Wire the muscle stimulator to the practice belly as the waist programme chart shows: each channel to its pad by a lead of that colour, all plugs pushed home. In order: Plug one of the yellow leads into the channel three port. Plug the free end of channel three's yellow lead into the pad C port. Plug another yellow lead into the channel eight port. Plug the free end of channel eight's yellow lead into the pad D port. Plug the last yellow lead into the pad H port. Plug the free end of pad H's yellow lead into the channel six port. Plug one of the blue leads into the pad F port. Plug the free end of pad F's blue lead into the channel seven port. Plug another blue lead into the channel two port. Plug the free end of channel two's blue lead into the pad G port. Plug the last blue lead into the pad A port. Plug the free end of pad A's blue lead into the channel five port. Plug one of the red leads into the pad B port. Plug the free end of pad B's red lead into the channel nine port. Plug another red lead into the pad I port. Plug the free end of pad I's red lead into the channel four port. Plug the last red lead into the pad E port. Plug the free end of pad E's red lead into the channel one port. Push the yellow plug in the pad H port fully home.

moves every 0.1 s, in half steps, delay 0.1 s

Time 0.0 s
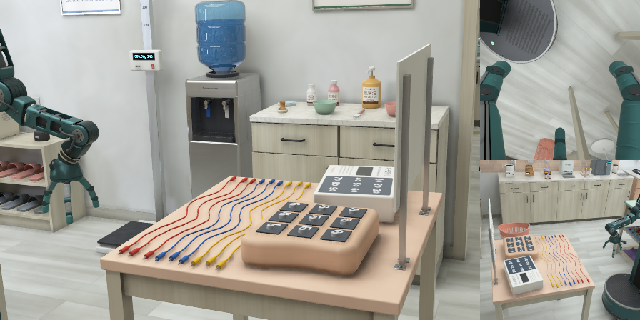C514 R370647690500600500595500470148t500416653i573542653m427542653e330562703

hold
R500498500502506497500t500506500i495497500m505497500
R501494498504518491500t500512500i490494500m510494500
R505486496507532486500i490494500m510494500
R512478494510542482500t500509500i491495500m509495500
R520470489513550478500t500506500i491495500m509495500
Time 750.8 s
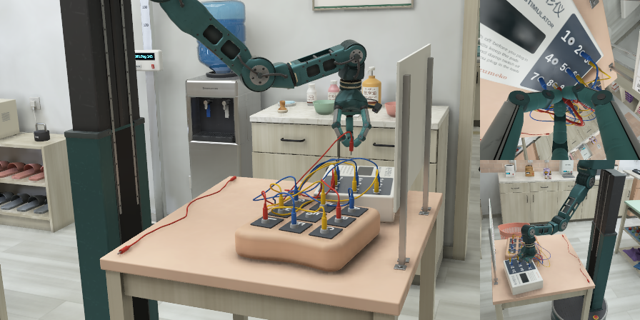C514 R574601663492582443494442419003t500495647i510506650m490506650e512547672

R507548486482494502500
R498548496
R498544499498498499500
R498528499
R500512500500498500500
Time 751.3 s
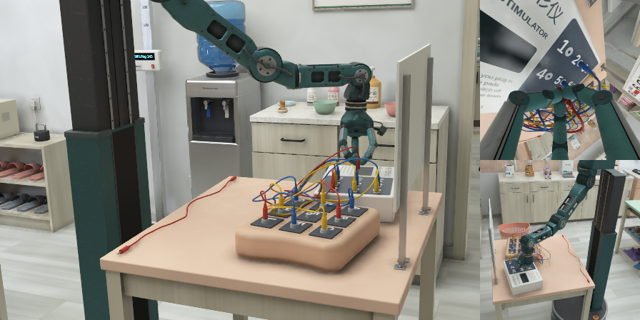C514 R575611660493576436497435424003t500495647i510506650m490506650e514544674

hold
R499500502
hold
hold
R500500500
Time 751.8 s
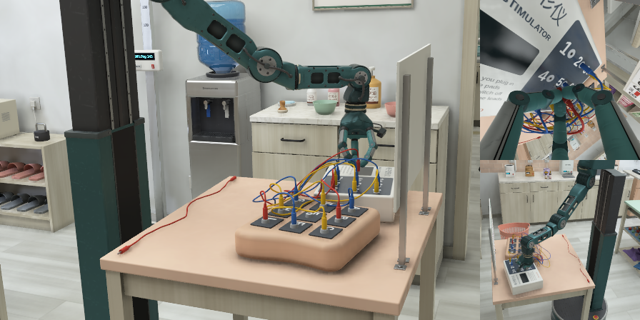C514 R575612660493576436497435424003t500495647i510506650m490506650e514544674

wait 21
R500506500498500499500
R502510501496500499500
R501512503496500499500
R502510501
R500510500
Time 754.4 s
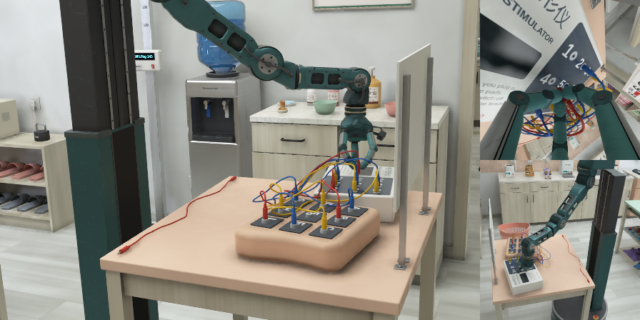C514 R575614661494575434497433425003t500495647i510506650m490506650e515543675

R498508499
R498506499m511494494
R500506500
hold
hold
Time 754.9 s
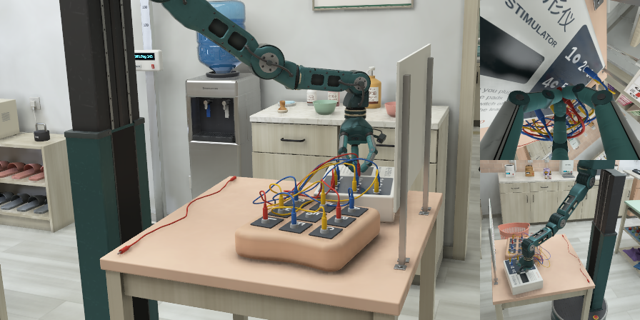C514 R575615661494575434497433425003t500495647i510506650m490506650e516542675

hold
R498504499
R499506497t500502499i487493492m513493492
R499510497t500503499i487492492
R499510497m513492492
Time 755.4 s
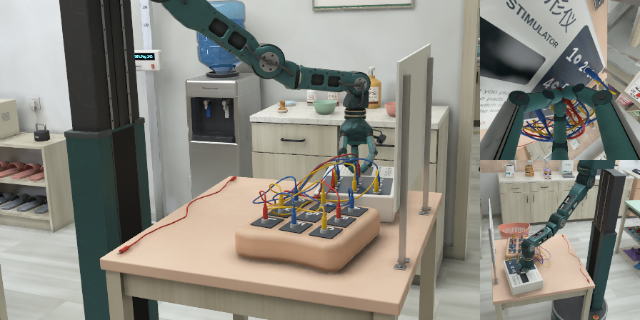C514 R575616661494575434497433425002t500496647i510506650m490506650e516542675

R498510499t500499500i490494494m510494494
R501510498t500498501i492495496m508495496
Rt500502498i487492492m513492492
R498506499t500503498
hold
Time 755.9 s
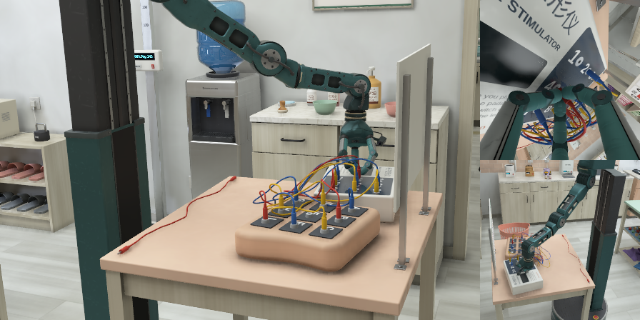C514 R575617661494575434497433425001t500495647i510506650m490506650e517541675

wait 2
R498502499
Rt500502499
Rt500499501i491495495m508495495
R499500497t500491504i501500500m499500500
R498492492501502498500t500484506i508505503m492505503
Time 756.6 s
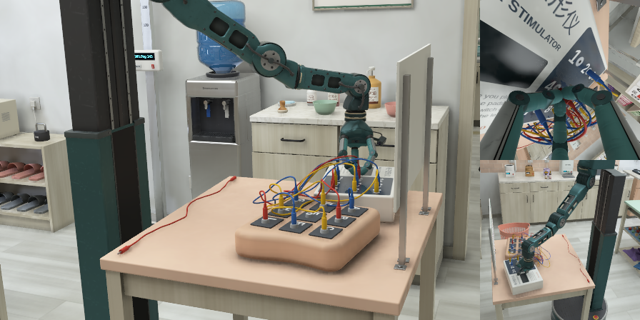C514 R575617661494575434497433425002t500495647i510506650m490506650e516541675

R499484484501504498500i509505503m491505503
R499476480501504496500i509505503m490506503
R498478482501504496500t500503500i500500501m500500501
R498486489t500506500i496498500m503498500
Rt500502499
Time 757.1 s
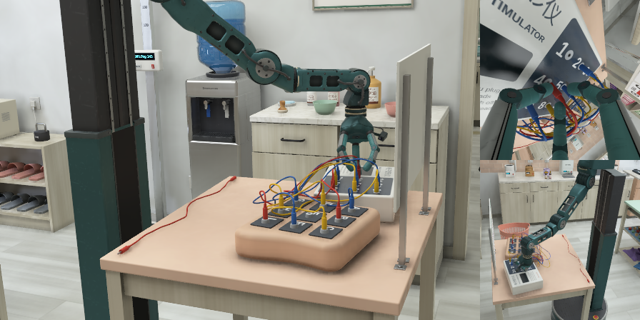C514 R575613657494576435493435425025t500478654i518510653m482510653e513546672

Ri495497500m505497500
Ri496497500m504498500
R501498496500500500500i496497500m504498500
R499498497i495497500m505497500
Ri495497500
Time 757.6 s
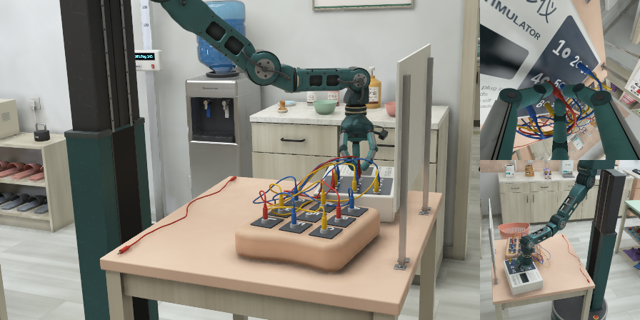C514 R575613657494576435493435425015t500478653i511506653m488507653e513546672

Rt500502500i495497500m505497500
Ri499499499m505497499
Rt500502499i498499499m501499499
Rt500508496i491495494m507496495
Rt500514494i483490490m514492491
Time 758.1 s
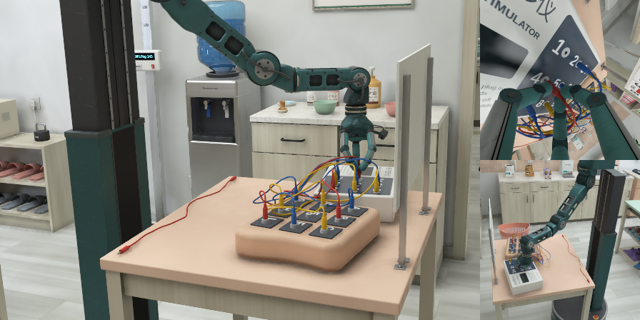C514 R575612657494576435493435425011t500478653i509505653m492505653e513546672

Rt500517492i479488486m519489487
hold
R499500497
hold
hold
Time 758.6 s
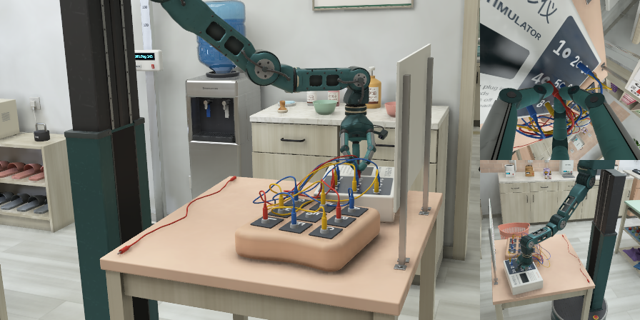C514 R575613657494576435493435425006t500480652i506503652m494504652e513546672

R499502494
R499504494
R499510494
R499516494
R497520493
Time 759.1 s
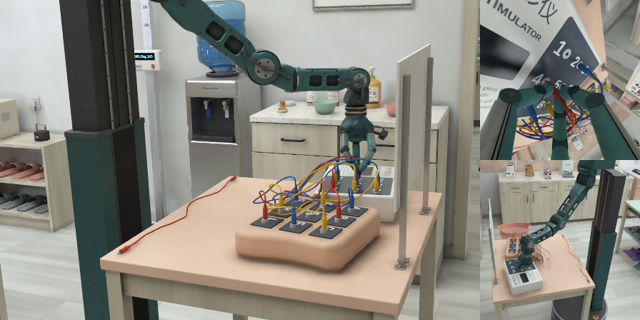C514 R575613657494576435492435425006t500480652i506503652m494503651e513545672

R497522491
R497526491
R497528491
hold
R497520493
